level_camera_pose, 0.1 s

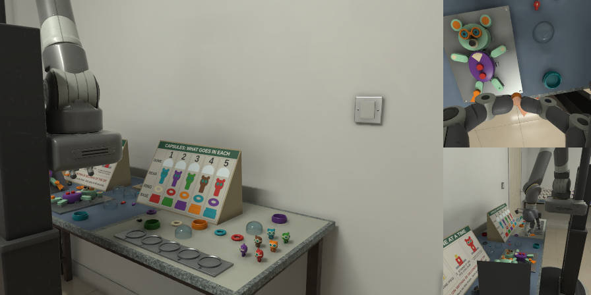R -555 289 1305, 6 100 -2, 64 -5 -76, 9, tips 0 -18 158, 30 111 168, 0 15 160, -30 111 167. Base. Camera 441, 0 15 99, 100 -1 0
R361572576506600498564495424009t500500500i500500500m500500500r500500500 B500500500

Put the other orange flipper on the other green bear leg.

R352581576504600497556495417000t500501499i500501500m500498499
